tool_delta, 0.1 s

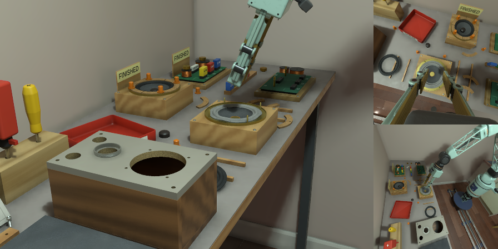R 124 303 1080, -35 93 12, 33 0 94, 52. Camera 1316, -1 38 93, 100 2 0

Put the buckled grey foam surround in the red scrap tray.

R499488528500502499500
